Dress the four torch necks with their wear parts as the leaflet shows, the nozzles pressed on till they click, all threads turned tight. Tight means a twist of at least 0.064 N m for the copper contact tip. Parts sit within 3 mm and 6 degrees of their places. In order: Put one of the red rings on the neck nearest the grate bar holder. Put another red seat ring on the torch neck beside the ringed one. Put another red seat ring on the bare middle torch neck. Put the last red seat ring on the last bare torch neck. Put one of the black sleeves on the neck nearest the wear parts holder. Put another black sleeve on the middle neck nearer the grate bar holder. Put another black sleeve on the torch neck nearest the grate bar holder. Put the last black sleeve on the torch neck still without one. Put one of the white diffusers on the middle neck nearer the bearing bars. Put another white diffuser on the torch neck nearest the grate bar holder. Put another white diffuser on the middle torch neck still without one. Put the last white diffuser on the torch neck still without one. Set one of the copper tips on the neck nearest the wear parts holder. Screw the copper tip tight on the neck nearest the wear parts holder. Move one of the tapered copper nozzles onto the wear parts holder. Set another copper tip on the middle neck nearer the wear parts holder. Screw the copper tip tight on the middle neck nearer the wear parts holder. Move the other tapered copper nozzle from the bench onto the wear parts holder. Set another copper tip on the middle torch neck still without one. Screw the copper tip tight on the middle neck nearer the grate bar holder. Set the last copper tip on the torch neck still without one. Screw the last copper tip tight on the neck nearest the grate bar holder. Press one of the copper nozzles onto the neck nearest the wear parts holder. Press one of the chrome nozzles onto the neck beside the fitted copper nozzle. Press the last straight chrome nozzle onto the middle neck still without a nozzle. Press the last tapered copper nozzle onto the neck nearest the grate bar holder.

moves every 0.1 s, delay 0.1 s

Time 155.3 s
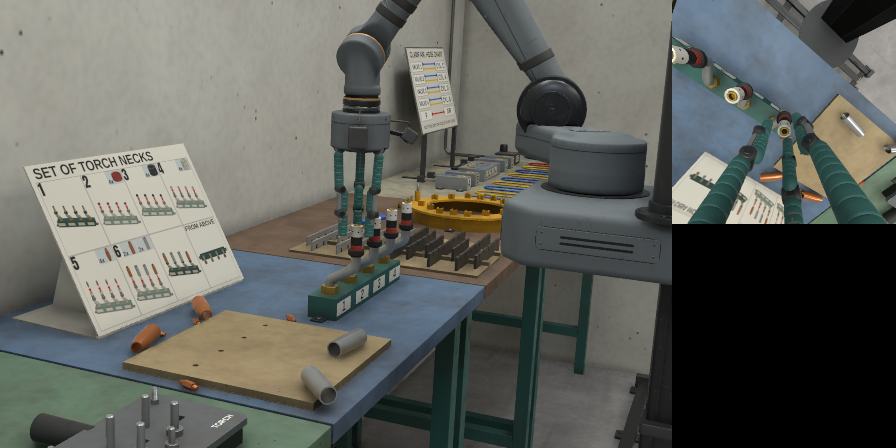C512 R510582625500600500588500452036e550465617

R500493500500469500500
R499486500500489500500
R497476499500495500500
R493471497500492500500
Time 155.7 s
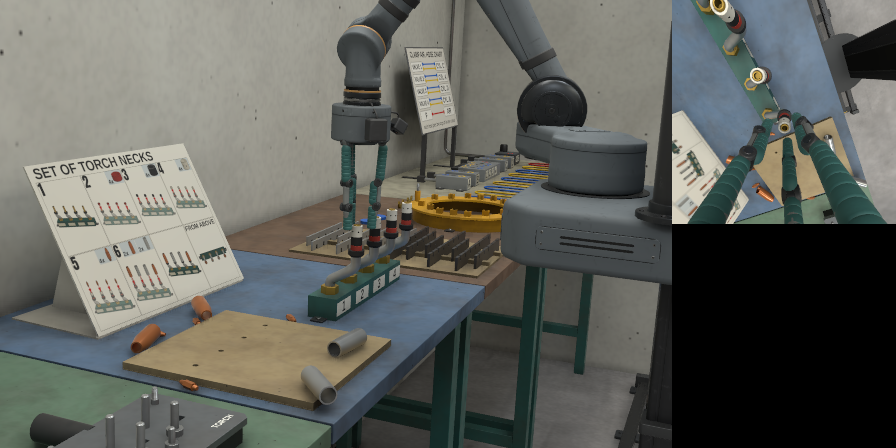C512 R510578625500600499599500489036e552464616

R485479494501488499500
R478493491501485499500
R473506489500484499500
R474514489500483500487
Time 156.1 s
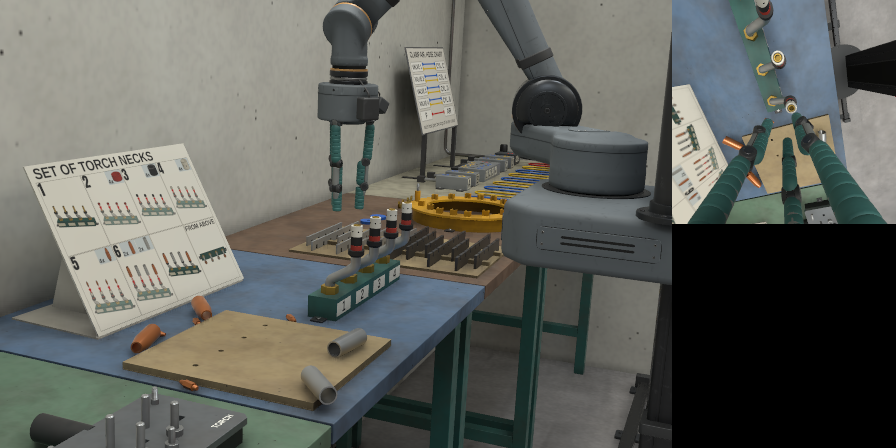C512 R503571622500600500600500509036e552463614

R479520491500482501500
R483524492500483501500
R486527494500483501500
R488529495500482501500
